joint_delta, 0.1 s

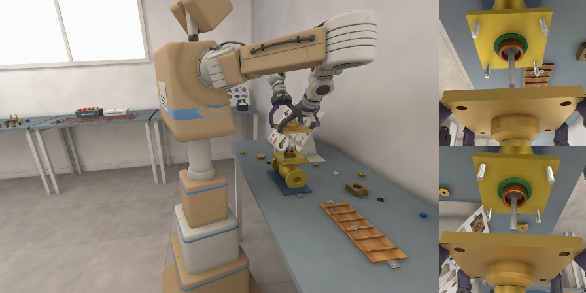R joints 107 62 -113 126 -42 9 -9, 355 -189 259, 15 60 -79, -97 25 0, 113, tips 0 -66 147, 0 64 147. L joints 95 2 -96 78 -50 22 -20, 378 -99 260, -15 -59 -79, 97 -25 0, 113, tips 0 66 147, 0 -64 147. Torso joints 638. Base. Camera -219 -879 504, 32 89 -34, 93 -36 -5

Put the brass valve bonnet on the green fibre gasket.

R472495492498515472481485t500532502i500451498 L477502491502516482487485t500467502i500548499 B500500500
